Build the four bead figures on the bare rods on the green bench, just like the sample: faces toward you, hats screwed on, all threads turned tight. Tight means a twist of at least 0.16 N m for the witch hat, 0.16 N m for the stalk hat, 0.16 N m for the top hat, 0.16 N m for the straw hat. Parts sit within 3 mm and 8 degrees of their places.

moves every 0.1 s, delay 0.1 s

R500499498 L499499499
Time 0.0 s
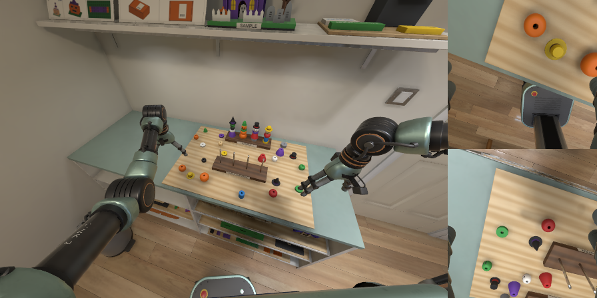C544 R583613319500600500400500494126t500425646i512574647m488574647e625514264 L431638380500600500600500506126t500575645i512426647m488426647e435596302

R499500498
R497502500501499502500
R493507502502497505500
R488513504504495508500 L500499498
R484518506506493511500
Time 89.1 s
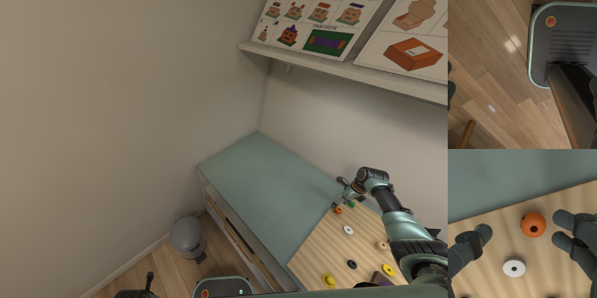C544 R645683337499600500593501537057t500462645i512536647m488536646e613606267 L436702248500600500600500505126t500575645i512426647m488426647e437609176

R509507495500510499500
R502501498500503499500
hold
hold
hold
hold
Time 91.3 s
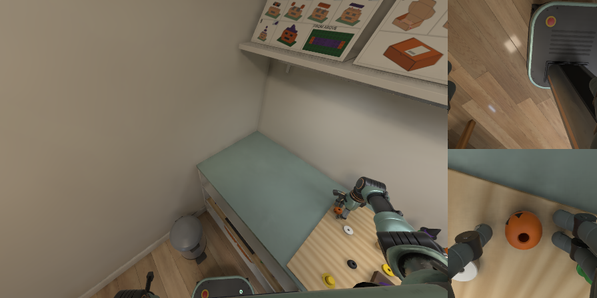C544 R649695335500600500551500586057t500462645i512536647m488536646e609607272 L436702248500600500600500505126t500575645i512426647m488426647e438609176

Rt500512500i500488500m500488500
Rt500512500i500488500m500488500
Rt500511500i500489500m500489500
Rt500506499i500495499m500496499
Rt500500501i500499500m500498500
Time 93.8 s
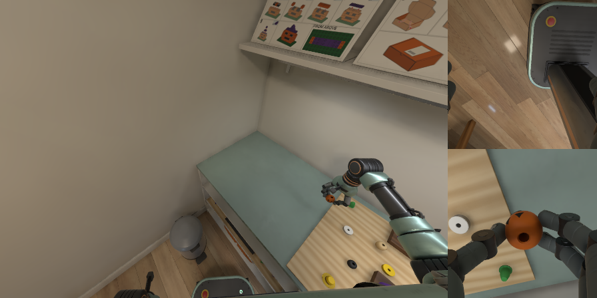C544 R623663337500600500452500588027t500478645i512522647m488521646e618604257 L436702248500600500600500505126t500575645i512426647m488426647e438609176

R475473503500471501500
R484483501500482501500
R493493500500492500500
hold
hold
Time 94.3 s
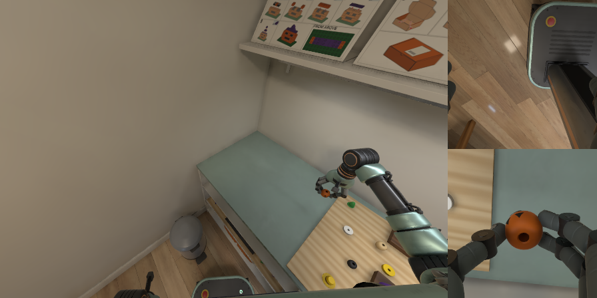C544 R614654338500600500423500564027t500478645i512522647m488521646e618604259 L436702248500600500600500505126t500575645i512426647m488426647e438609176

hold
B500500496
B501501484
B502502468
R499499499 B503502452
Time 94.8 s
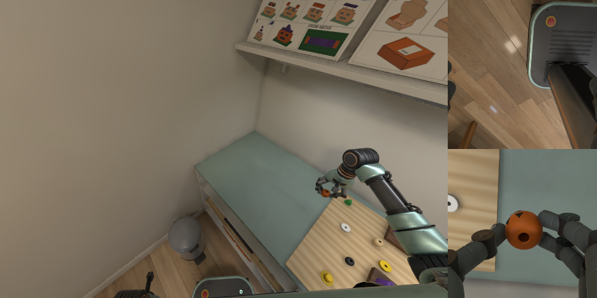C544 R614654338500600500423500564027t500478645i512522647m488521646e618604259 L436702248500600500600500505126t500575645i512426647m488426647e438609176

B504502441
B505502435
B505503435
B504503439
B503502447
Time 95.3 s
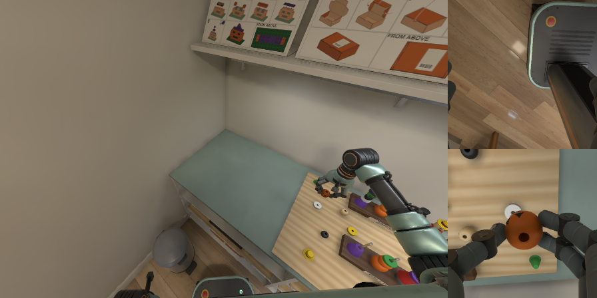C544 R614654338500600500423500564027t500478645i512522647m488521646e617604261 L435702248500600500600500505126t500575645i512426647m488426647e439609175

B503501460
B502501477
B501500489
B502500487
B505500472
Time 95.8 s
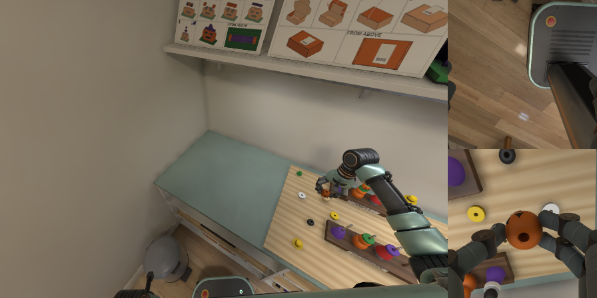C544 R614654338500600500423500564027t500478645i512522647m488521646e618604259 L436702248500600500600500505126t500575645i512426647m488426647e438609176

B508500455
B510500443
B512500436
B513500434
B512500436
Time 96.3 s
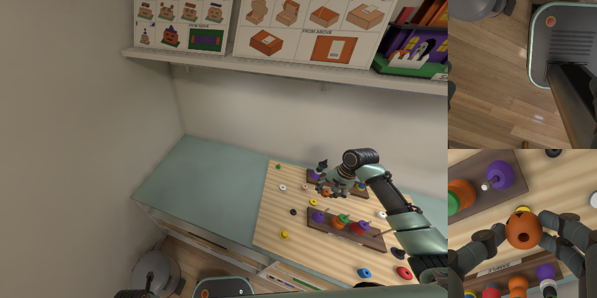C544 R614654338500600500423500564027t500478645i512522647m488521646e617604261 L436702248500600500600500505126t500575645i512426647m488426647e439609174

B510500445
B508500455
B505500471
B501500488
hold
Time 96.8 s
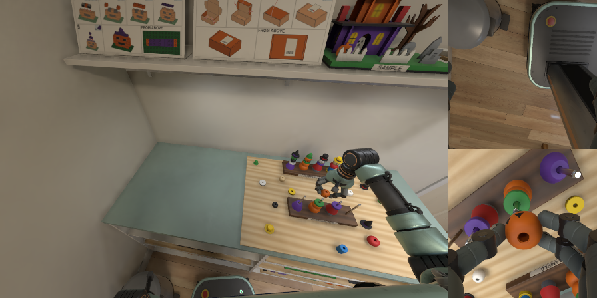C544 R614654338500600500423500564027t500478645i512522647m488521646e618604258 L436702248500600500600500505126t500575645i512426647m488426647e437609176

hold
hold
hold
hold
R501504498500501500500
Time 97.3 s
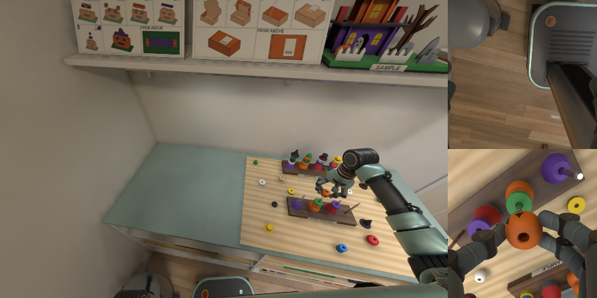C544 R614654338500600500423500564027t500478645i512522647m488521646e618604259 L436702248500600500600500505126t500575645i512426647m488426647e438609177

R503508496
R503505496500501500500
hold
R499499499
hold
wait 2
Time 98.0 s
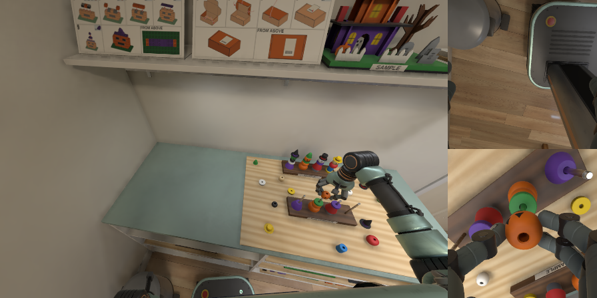C544 R615657337500600500424500565027t500478645i512522647m488521646e618604258 L436702248500600500600500505126t500575645i512426647m488426647e438609176

R499503499500499500500
R499506499
R499508499
R499507499
R499508499
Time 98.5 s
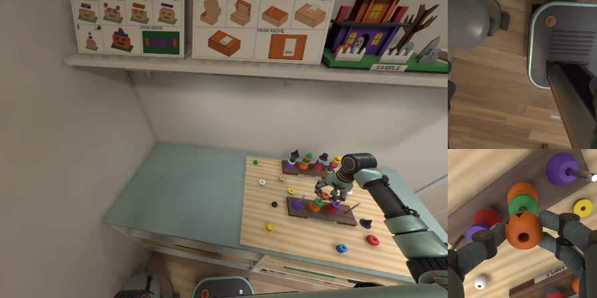C544 R615660337500600500424500565027t500478645i512522647m488521646e617605258 L436702248500600500600500505126t500575645i512426647m488426647e438609176

R499510499
R499514500
R499517500
R499515500
R499510499
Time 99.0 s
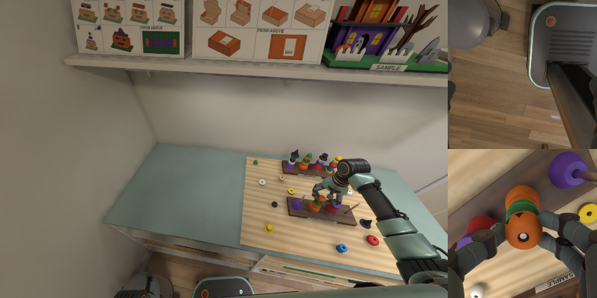C544 R615667337500600500424500565027t500478645i512522647m488521646e614609258 L436702248500600500600500505126t500575645i512426647m488426647e438609176

R499504499
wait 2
Rt500511497i500491498m500492498
Rt500504499i500497499m500497499
Rt500499500i500501500m500501500
Rt500498500i500502500m500502500
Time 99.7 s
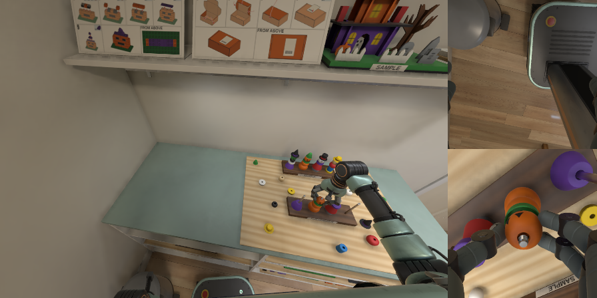C544 R615669337500600500424500565027t500477645i512523647m488521646e613610257 L436702248500600500600500505126t500575645i512426647m488426647e438609176

Rt500497500i500503500m500503500
Rt500496500i500504500m500504500
Rt500495500i500505500m500506500
hold
hold
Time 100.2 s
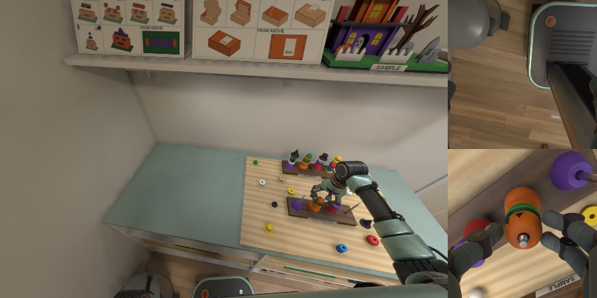C544 R615669337500600500424500565038t500472646i512527647m488526647e613610257 L436702248500600500600500505126t500575645i512426647m488426647e438609176

Rt500499500
Rm500501500
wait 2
R500487500t500492500i500508500m500508500
R500475503t500490500i500509500m500510500
R502477518500498500500
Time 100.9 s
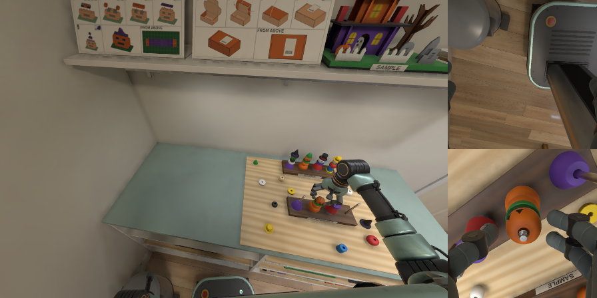C544 R615666337500600500424500565050t500466646i512533647m488533647e614609257 L436702248500600500600500505126t500575645i512426647m488426647e438609176

R501489533500497500500
R493508538500497500500
R485523536500497500500
R478532529500496499500
R474535521500496499500
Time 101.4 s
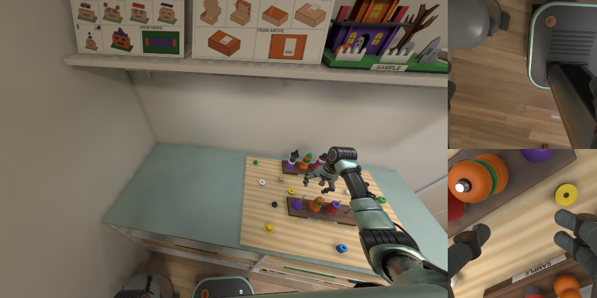C544 R612668354499600500421500561061t500460646i512538647m488539646e602612273 L436702248500600500600500505126t500575645i512426647m488426647e438609176

R472538518501497499500
R473536516501497500500
R477531513501497500500
R483522510
R491511505500499499500
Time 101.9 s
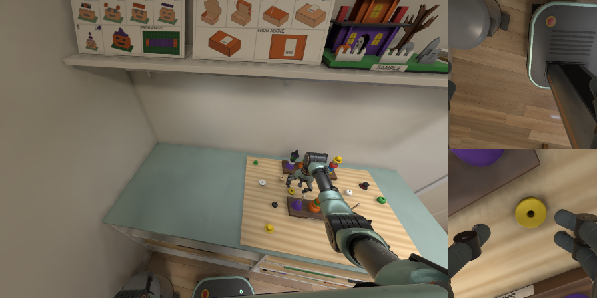C544 R599687363500600500417500556061t500460646i512538647m488539646e586615285 L436702248500600500600500505126t500575645i512426647m488426647e438609176

hold
hold
R500499498
hold
hold
hold
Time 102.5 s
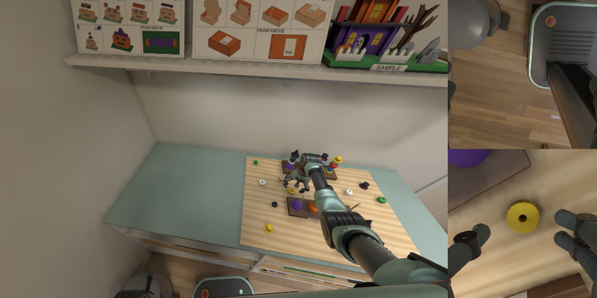C544 R597689364500600499417501555061t500460646i512538647m488539646e583615287 L436702248500600500600500505126t500575645i512426647m488426647e438609176

R500499500
hold
hold
hold
R500508498t500508500i500492500m500492500
R500517498t500512500i500488500m500488500
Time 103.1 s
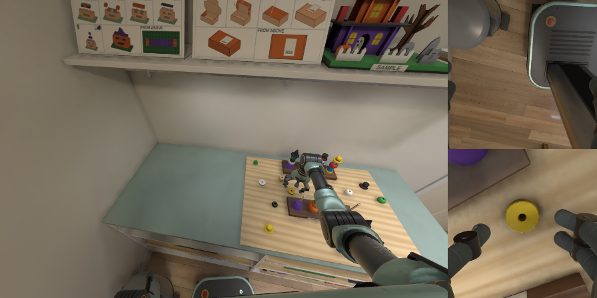C544 R597689364500600499417501555061t500460646i512538647m488539646e583614288 L436702248500600500600500505126t500575645i512426647m488426647e438609176

R500517499t500512500i500488500m500488500
R500514499501500500500t500511500i500489500m500489500
R500507499t500507498i500494498m500495499
R500502499t500501500i500499500m500498500
R500501498t500505498i500496499m500497499
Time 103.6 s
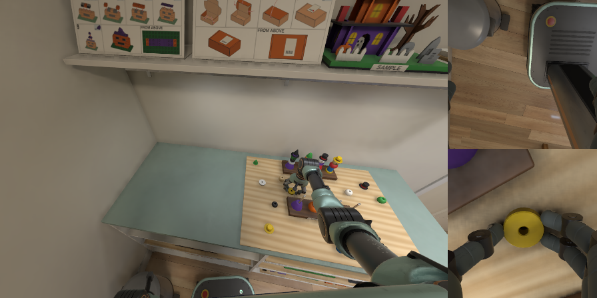C544 R597697364500600500417500555034t500474646i512525647m488525647e581613290 L436702248500600500600500505126t500575645i512426647m488426647e438609176

Rt500513497i500489498m500491498
Rt500521492i500483495m500485495
Rt500522492i500481494m500484495
Rt500520492
Rt500519493i500483495m500486496
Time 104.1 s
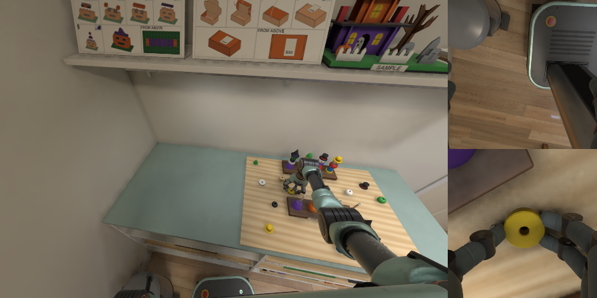C544 R597697364500600500417500555030t500477645i512525646m488523646e581613290 L436702248500600500600500505126t500575645i512426647m488426647e438609176

R501498498t500518493i500484495m500487496
R503487497t500517494
R507474496500501500500t500514495i500486496m500489497
R517465490500504500500t500511497i500489497m500492498
R526461484500507500500t500512496i500488497m500491498
R531460482500509500500t500514495i500487496m500490497
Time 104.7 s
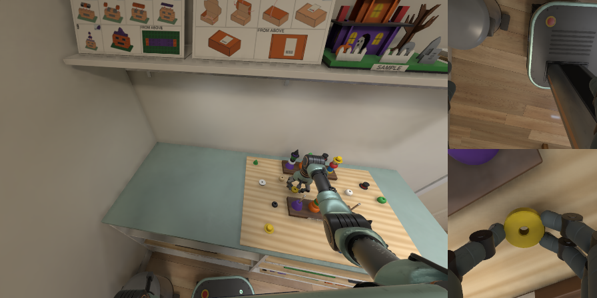C544 R601688362500600500418500558031t500476645i512525646m488523646e586615284 L436702248500600500600500505126t500575645i512426647m488426647e438609176

R533460482500509501500t500516495i500486496m500488497
R535462481500509501500t500517494i500485496
R536464480499509500500
R537469478499508500500
R539475475500508500500t500511497i500489498m500492498
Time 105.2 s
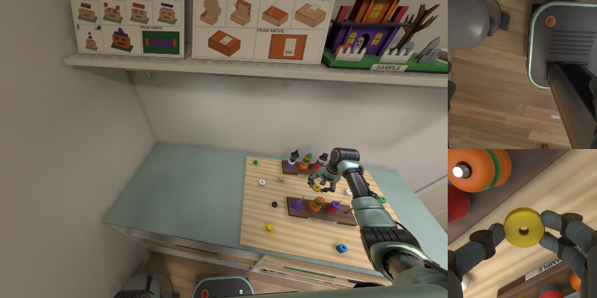C544 R620667352500600500429500571030t500476645i512524646m488523646e605610274 L436702248500600500600500505126t500575645i512426647m488426647e438609176

R541483472500509500500m500493498
R543488471500509500500i500490497
R543492470500508500500t500511497
R543494470500508500500t500510497
R536496475500507500500m500494498
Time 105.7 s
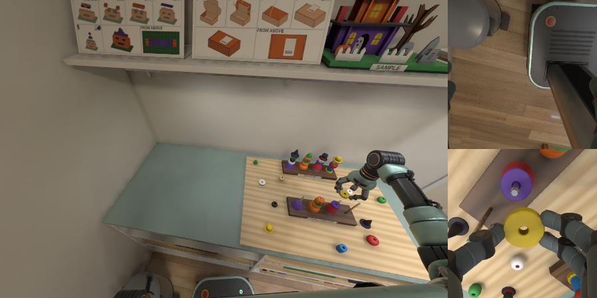C544 R642659338500600500441500581031t500476645i512524647m488523646e623597261 L436702248500600500600500505126t500575645i512426647m488426647e437609176

R526497481500506500500i500491498
R513498490
hold
hold
hold
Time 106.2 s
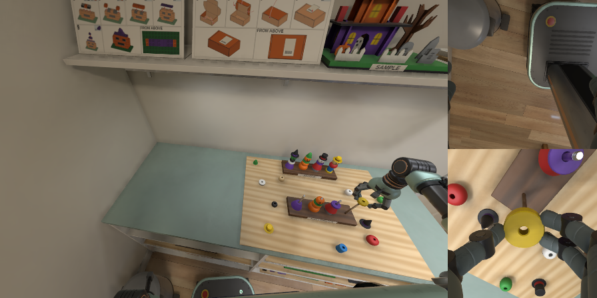C544 R654658330500600500448500585031t500476645i512525647m488523646e629588256 L435702248500600500600500505126t500575645i512426647m488426647e437609177

R499498499
hold
R499501499
R498505499
R498507500
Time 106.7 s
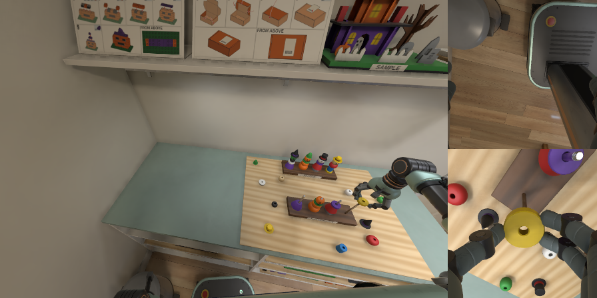C544 R654658330500600500448500585031t500476645i512525647m488523646e629589256 L435702248500600500600500505126t500575645i512426647m488426647e437609177

R499507500
R499507499
R499508499
R499514499
R499523499
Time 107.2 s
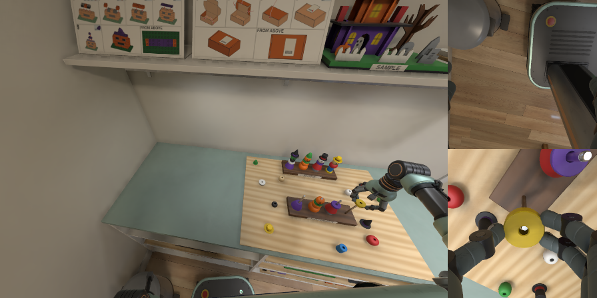C544 R654663330500600500448500585031t500476645i512525647m488523646e627592256 L436702248500600500600500505126t500575645i512426647m488426647e437609176

R499529499
R499531499i500490497m500493498
R499531499t500512497i500488497m500491498
R499531499t500511497i500490497m500493498
R499525499t500512497i500488497m500491498
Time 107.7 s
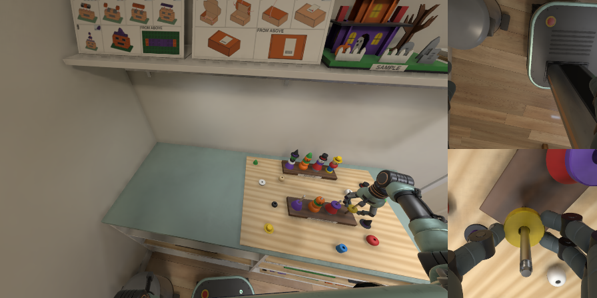C544 R654679330499600500448500585031t500476645i512525647m488523646e620601261 L436702248500600500600500505126t500575645i512426647m488426647e437609176

R499516499t500513495i500487496
R499507499t500515495m500490497
Rt500512497i500488497m500492498
R499499499t500509497i500490497m500493498
hold
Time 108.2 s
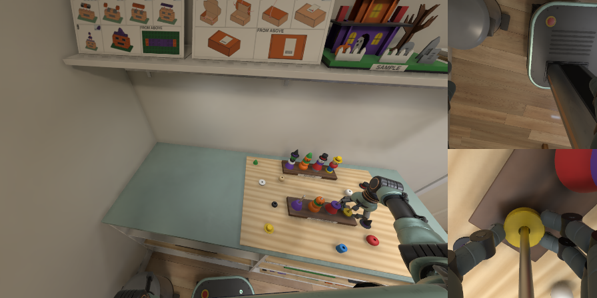C544 R654687330500600500448500585031t500476645i512525647m488523646e616604264 L436702248500600500600500505126t500575645i512426647m488426647e437609176

Rt500509497m500494498
Rt500505499i500495499m500497499
R499498499t500501500i500500501m500500501
R499497499t500499500i500502500m500501500
R499497499t500497500i500503500m500503500
R499490499t500496500i500503500m500504500
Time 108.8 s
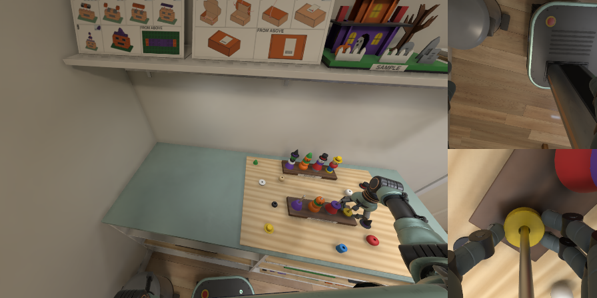C544 R654687330500600500448500585034t500475646i512526647m488525647e616604264 L436702248500600500600500505126t500575645i512426647m488426647e438609176

R499479500t500492500i500507500m500508500
R499466499501501500500t500493500
R497455496501503499500
R492457490501508498500
R484471482501515496500
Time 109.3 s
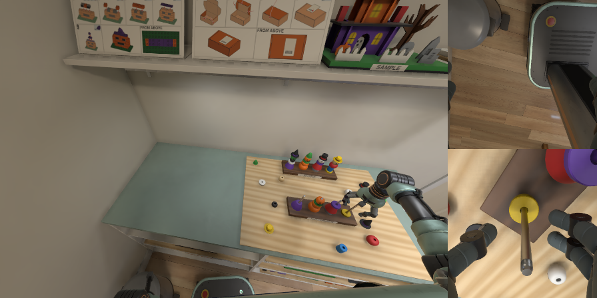C544 R654674329501600501450500586050t500466646i512533647m488533647e623598257 L436702248500600500600500505126t500575645i512426647m488426647e437609176

R478483477502520495500t500499500
R475491476501522494500
R471498474497523491500
R471504472495525488500
R472510468498528489500
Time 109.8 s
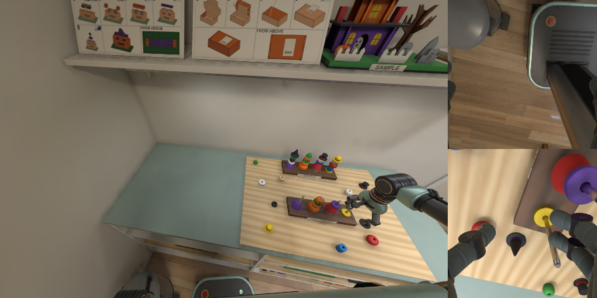C544 R644665319511599500479502598051t500465646i512534647m488533647e635577246 L435702248500600500600500505126t500575645i512426647m488426647e437609177

R472517463502530491500
R477525462504530494500
R482532463504531496500
R489531469502528496500
R495525478499521496500
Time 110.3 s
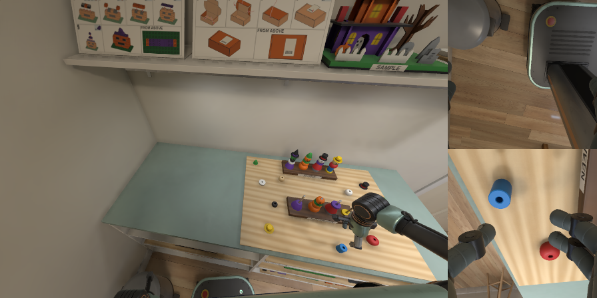C544 R630677298525596489537501593051t500465646i512534647m488533647e633583237 L436702248500600500600500505126t500575645i512426647m488426647e438609177

R497515488498512497500
R498505497499505499500
hold
R499499500
R499500500t500503500i500497499m500497500
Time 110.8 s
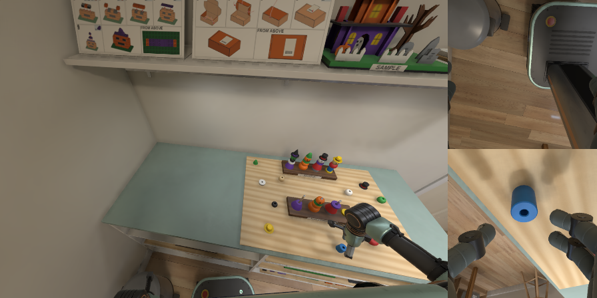C544 R629684292525595483556500583051t500465646i512534647m488533647e627594232 L436702248500600500600500505126t500575645i512426647m488426647e438609177

R499509500t500511500i500488499m500489500
R500520501t500512500i500487500m500488500
R499523501t500512500i500488500m500488500
R498519500t500503499i500498499m500498499
R499512500t500510497i500493498m500492498
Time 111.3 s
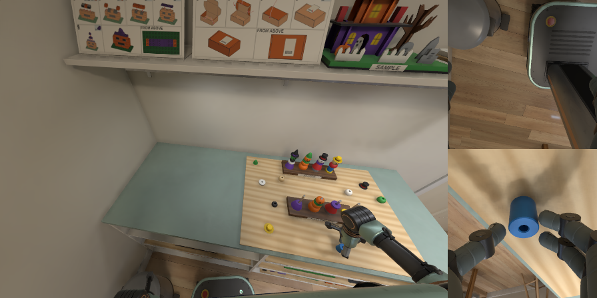C544 R629691293525595483556500583028t500477646i512522647m488522647e620603231 L436702248500600500600500505126t500575645i512426647m488426647e438609177

R499505500t500518493i500487496m500486496
R500501500t500524490i500482494m500481494
Ri500483494
Rt500521491i500483494
Rt500520491i500484494
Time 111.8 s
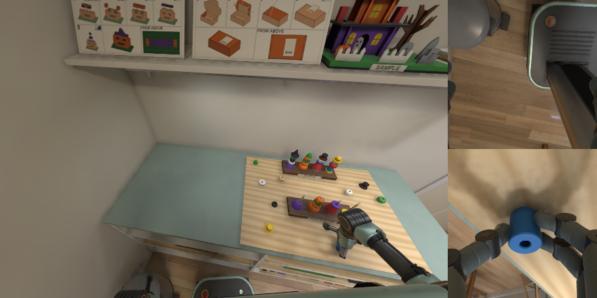C544 R629695293525595483555500583019t500482644i512519646m488518646e618606231 L436702248500600500600500505126t500575645i512426647m488426647e438609177

Rt500519492i500484495m500484494
Rt500518492i500485495m500485494
R499499500
R501489502t500518493m500485495
R504477506500501499500
R510467517500503499500
R517463528500506500500
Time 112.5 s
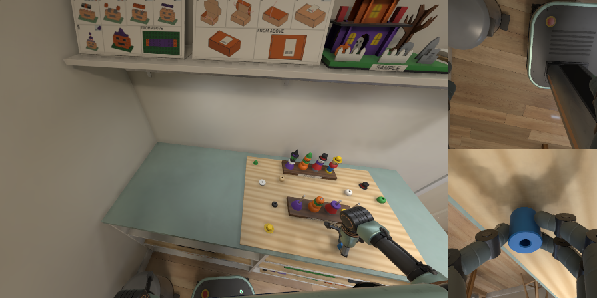C544 R630690294526595483556500583019t500482645i512519646m488518646e621602232 L436702248500600500600500505126t500575645i512426647m488426647e438609177

R522461536500508500500t500517493i500486495m500486495
R523461537500508500500t500516493m500487495
R523461537500507500500i500487495
R522462536500507500500i500487496
R522464535500508500500
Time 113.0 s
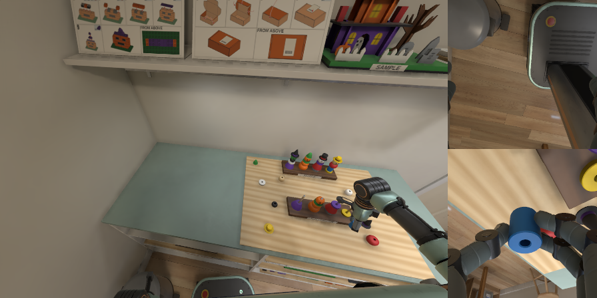C544 R641670312523595480566500575020t500482645i512519646m488518646e626596246 L436702248500600500600500505126t500575645i512426647m488426647e437609176

R522465535500508499500
R519475531500506499500
R514489525500503499500
R508496514500501499500t500515494
R502498504
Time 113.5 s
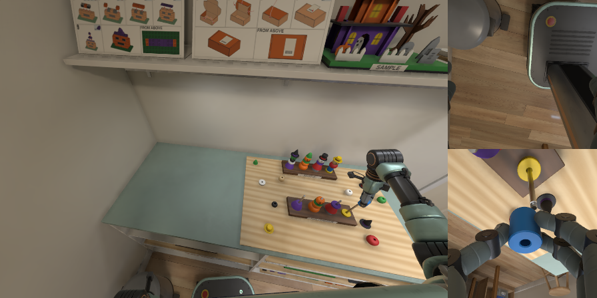C544 R652656329520595477575500567020t500482645i512519646m488518646e619599266 L436702248500600500600500505126t500575645i512426647m488426647e438609176

hold
hold
hold
hold
hold
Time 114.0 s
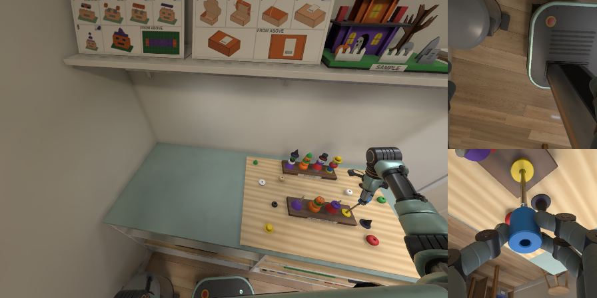C544 R653656331521595477575500567020t500482645i512519646m488518646e618600268 L436702248500600500600500505126t500575645i512426647m488426647e438609177

hold
R498498499
hold
hold
R499502500
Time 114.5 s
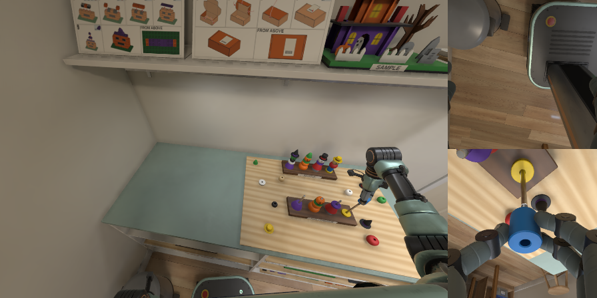C544 R653655330521595477575500567020t500482645i512519646m488518646e618600268 L436702248500600500600500505126t500575645i512426647m488426647e438609176

R500506500
R499508499
R499507499
R499508499
R499510499
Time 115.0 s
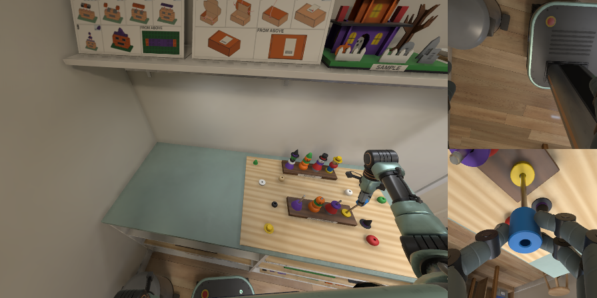C544 R653659330521595477575500566020t500482645i512519646m488518646e617601268 L436702248500600500600500505126t500575645i512426647m488426647e438609176

R499518500
R499526500
R499531499
R498532500
R498532500
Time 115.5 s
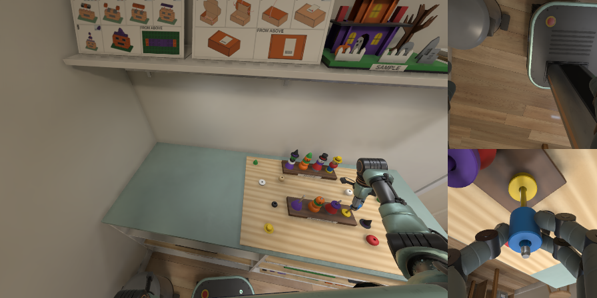C544 R653673330521595477575500566020t500482645i512519646m488518646e613605271 L436702248500600500600500505126t500575645i512426647m488426647e437609176

R498529500
R498521500
R499511500
R499505500
hold
